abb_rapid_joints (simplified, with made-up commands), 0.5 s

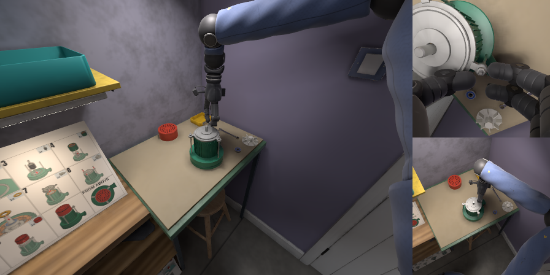R joints 126 28 -120 100 -73 36 158, 748 -131 159, -12 4 -99, 99 1 -12, 13, tips 0 -18 159, 15 17 160, -15 16 160. Torso joints 524. Base. Head -8 36. Camera 142 -17 534, 80 -12 -60, -15 -99 0
MoveAbsJ [126.3,27.6,-119.9,100.2,-73.3,35.9,158.1], v10, fine, tool0;
g_MoveTo 12.7;
Set_thumb [0.0,-18.5,158.5];
Set_index [15.2,17.1,160.2];
Set_middle [-15.2,16.4,159.8];
Set_torso [523.7];
Set_base [0.0,0.0,0.0];
Set_head [-8.4,36.2];

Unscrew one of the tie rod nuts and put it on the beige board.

MoveAbsJ [126.1,27.6,-119.8,100.4,-73.5,35.5,159.2], v10, fine, tool0;
g_MoveTo 12.1;
Set_thumb [0.0,-17.7,158.2];
Set_index [15.2,17.1,159.6];
Set_middle [-15.2,16.6,159.8];
Set_base [0.1,0.0,0.0];
Set_head [-8.3,36.2];
